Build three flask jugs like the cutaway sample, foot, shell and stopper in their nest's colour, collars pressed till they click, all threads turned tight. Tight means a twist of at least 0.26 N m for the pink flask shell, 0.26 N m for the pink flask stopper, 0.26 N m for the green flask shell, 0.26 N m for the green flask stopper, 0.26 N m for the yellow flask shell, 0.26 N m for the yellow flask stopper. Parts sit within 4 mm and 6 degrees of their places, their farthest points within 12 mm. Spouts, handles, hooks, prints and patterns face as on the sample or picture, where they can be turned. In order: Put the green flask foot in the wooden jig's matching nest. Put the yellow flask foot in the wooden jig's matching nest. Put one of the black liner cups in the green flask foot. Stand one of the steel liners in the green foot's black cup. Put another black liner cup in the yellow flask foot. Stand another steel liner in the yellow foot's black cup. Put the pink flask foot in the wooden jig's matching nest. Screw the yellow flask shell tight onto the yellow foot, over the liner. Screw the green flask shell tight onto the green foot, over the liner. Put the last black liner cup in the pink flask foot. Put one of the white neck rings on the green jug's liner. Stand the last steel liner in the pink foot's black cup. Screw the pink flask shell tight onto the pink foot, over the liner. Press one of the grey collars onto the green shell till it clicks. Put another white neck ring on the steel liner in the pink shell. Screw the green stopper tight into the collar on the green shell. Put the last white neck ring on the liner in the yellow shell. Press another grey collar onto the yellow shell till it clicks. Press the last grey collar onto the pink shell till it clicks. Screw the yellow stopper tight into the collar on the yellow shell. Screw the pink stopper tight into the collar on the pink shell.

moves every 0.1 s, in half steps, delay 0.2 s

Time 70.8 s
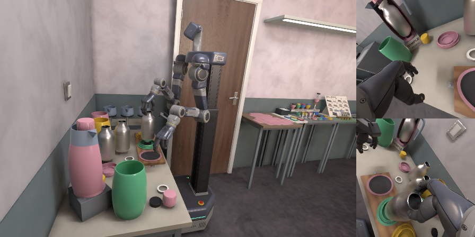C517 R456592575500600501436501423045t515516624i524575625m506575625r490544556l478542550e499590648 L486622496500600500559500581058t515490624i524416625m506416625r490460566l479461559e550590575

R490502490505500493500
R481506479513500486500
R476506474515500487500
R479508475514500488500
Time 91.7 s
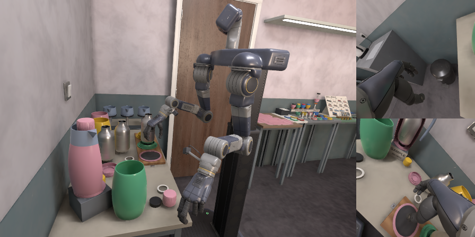C517 R471611517500600500412500452062t515508625i523585625m506585626r490540566l478539560e553589570 L519622381500600500559500581058t515490624i524416625m506416625r490460566l479461559e583590459

R424454548501520502500
R422454549500522500500
R422452549500522500500
R422452549501522502500
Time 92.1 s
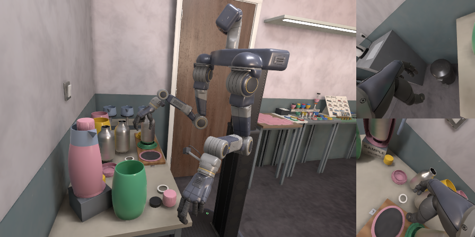C517 R453601527500600500406500467062t515508625i523585625m506585626r490540566l478539560e541592544 L519622381500600500559500581058t515490624i524416625m506416625r490460566l479461559e583590459

R422456549501522502500
R422462549501522502500
R422484549501520502500
R425510547501520502500
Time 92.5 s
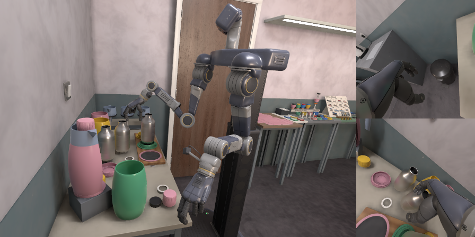C517 R436591538500600499401500483062t515508625i523585625m506585626r490540566l478539560e519585526 L519622381500600500559500581058t515490624i524416625m506416625r490460566l479461559e583590459

R442530535501516502500e471484498
R462538522501512502500
R483526510
R497510504
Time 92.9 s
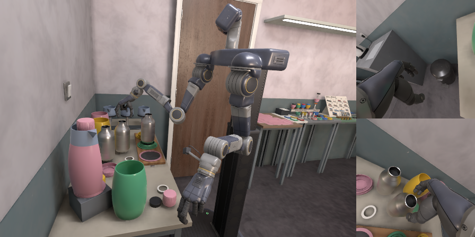C517 R420592548500600500400500497062t515508625i523585625m506585626r490540566l478539560e506578524 L519622381500600500559500581058t515490624i524416625m506416625r490460566l479461559e583590460

hold
hold
hold
hold
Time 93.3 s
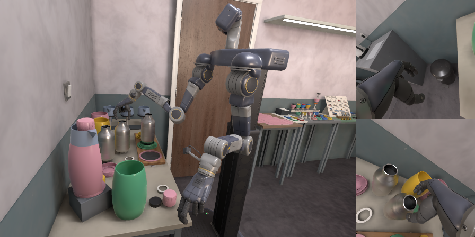C517 R417596550500600500400500500062t515508625i523585625m506585626r490540566l478539560e506579524 L519622381500600500559500581058t515490624i524416625m506416625r490460566l479461559e583590460

hold
hold
R502498499
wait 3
R501510502
R501520502
R501528502
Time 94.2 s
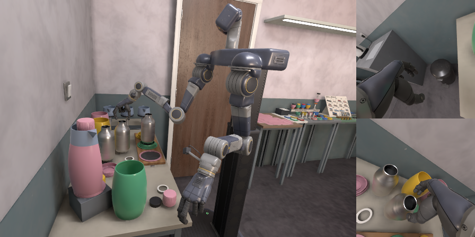C517 R417596549500600500400500500062t515508625i523585625m506585626r490540566l478539560e506579524 L519622381500600500559500581058t515490624i524416625m506416625r490460566l479461559e583590460

R501530502
R503526501
R503518501
hold
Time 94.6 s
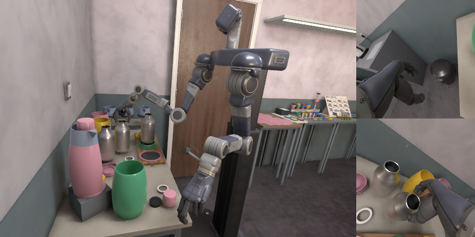C517 R417602549500600500400500500062t515508625i523585625m506585626r490540566l478539560e508580525 L519622381500600500559500581058t515490624i524416625m506416625r490460566l479461559e583590460

hold
Rt500504500i500496500m500496500
Rt500511500i500488500m500488500
Rt500511500m500488500
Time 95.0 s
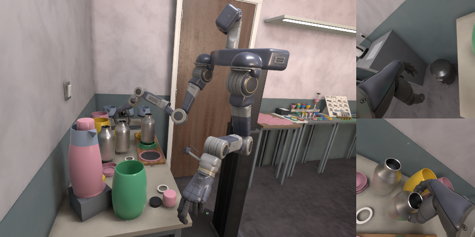C517 R417604549500600500400500500062t515508625i523585625m506585626r490540566l478539560e509581526 L519622381500600500559500581058t515490624i524416625m506416625r490460566l479461559e583590460

Rt500500499i500500499m500499499
Rt501506499i500499499m500499498r500500499l501500499
Rt501514498i499495499m500495498r500500497l501500497
Rt501520497i499490499m500491498
